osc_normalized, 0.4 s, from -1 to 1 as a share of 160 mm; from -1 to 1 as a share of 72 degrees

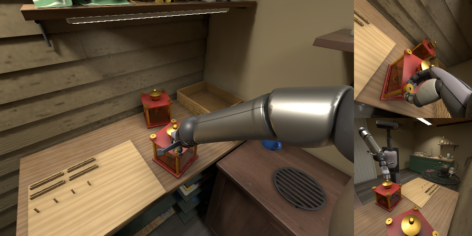R 511 -15 155, -2 0 -100, 97 25 -2, 16, tips 10 25 104, 20 53 105, 5 54 105, -9 34 49. Base. Camera 138 -5 594, 79 -2 -61, -2 -100 0

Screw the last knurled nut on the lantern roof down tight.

[-0.004, 0.000, 0.006, -0.004, -0.003, -0.616, 0.97, 0.006, 0.001, 0.000, 0.000, 0.000, 0.000, 0.000, 0.000, 0.000, 0.000, 0.006, -0.006, 0.000, 0.000, 0.000]
